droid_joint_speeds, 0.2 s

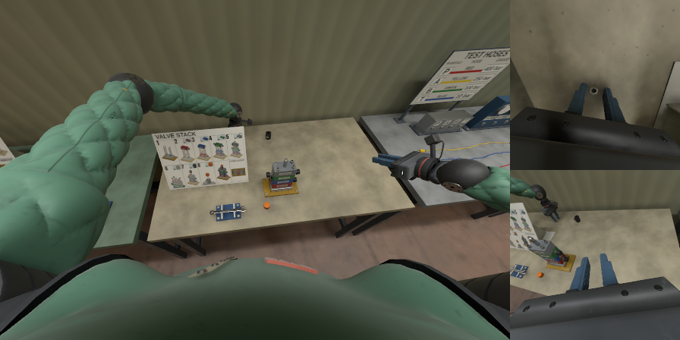R joints 84 105 -110 138 51 -18 -156, 527 -450 319, 72 39 -57, 48 -88 0, 20. L joints 83 18 -125 62 -78 53 -57, 920 124 18, 0 0 -100, -99 16 0, 30. Torso joints 861. Base. Head 1 55. Camera 134 -4 809, 57 1 -82, 2 -100 0

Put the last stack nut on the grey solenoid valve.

[0.00, 0.00, 0.00, 0.00, 0.00, 0.00, 0.00, 0.82, 0.00, 0.00, 0.00, 0.00, 0.00, 0.01, 0.00, 0.99, 0.000, 0.000, 0.000, 0.00, 0.00, 0.00]
